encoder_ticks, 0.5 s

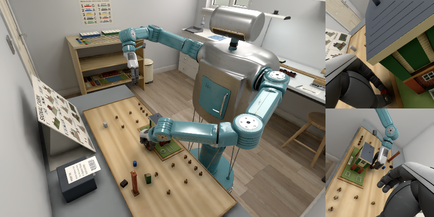R joints 121 63 -101 99 123 -67 -37, 484 -256 233, 0 0 -100, 34 94 0, 70, tips 15 4 124, 21 89 125, 4 89 126. L joints 87 23 -92 72 102 -48 -34, 567 37 31, 0 0 -100, -26 97 0, 0, tips 15 -35 124, 16 -57 125, 7 -44 68. Torso joints 282. Base. Camera 844 542 680, -46 -66 -59, -84 54 4
3420,2768,902,3177,3447,1284,1622,70,15,4,124,21,89,125,4,89,126,3039,2312,1003,2870,3210,1500,1659,0,15,-35,124,16,-57,125,7,-44,68,282,0,0,2048

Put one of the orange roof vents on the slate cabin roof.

3418,2768,901,3177,3446,1286,1621,70,15,4,124,21,89,125,4,89,126,3128,2340,1004,2941,3230,1455,1734,0,17,-45,121,18,-46,122,7,-45,64,284,0,0,2048
